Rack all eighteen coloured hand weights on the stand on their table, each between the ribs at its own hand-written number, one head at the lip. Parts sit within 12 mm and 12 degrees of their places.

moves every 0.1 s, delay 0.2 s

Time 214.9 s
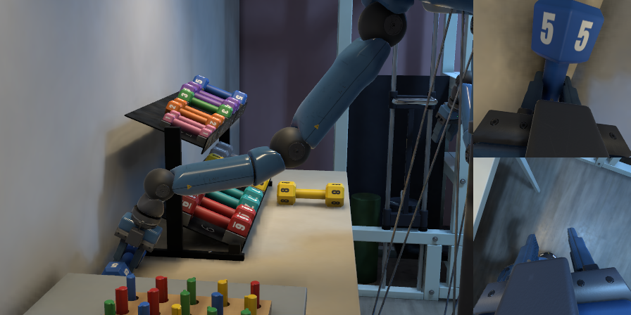C512 R677595778483588544592499538049e679589688 L434641600458591504409458507029e535570617

L503444498498501502500
L501440497497502502500
L501439496496502502500
L501437496494503502500
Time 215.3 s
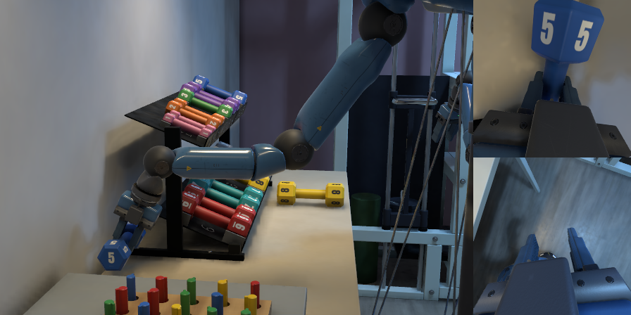C512 R678595779483588544592499538049e679589688 L434625600458591503410458509029e537571618

L502436496493504503500
L503436497492505503500
L503436498490505503500
L503435500490506504500
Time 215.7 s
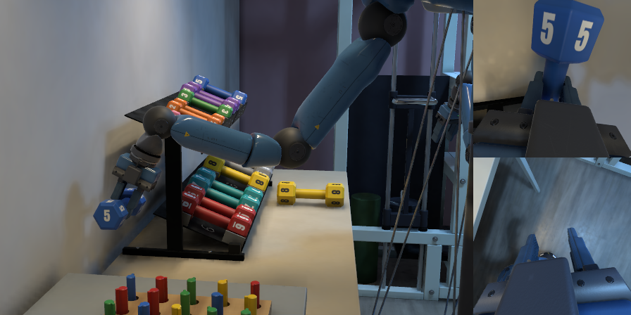C512 R677595778483588544592499538049e679589688 L434603598457590498411458516029e536570618

L503435503489507504500
L504437506488507504500
L505437510487508505500
L506438515487509506500
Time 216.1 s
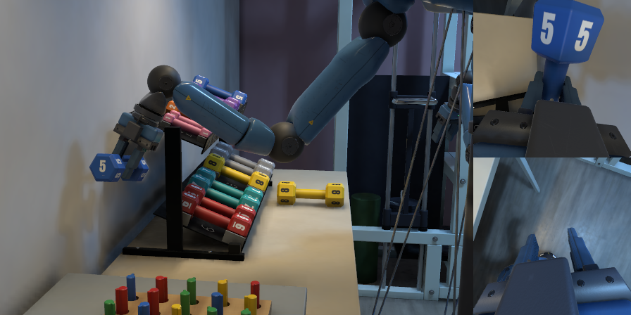C512 R677595778483588545592499538049e679589688 L435579598454588488414459531029e531566619

L506440521487510506500
L506442526487510506500
L507445531488510507500
L508450536489511508500
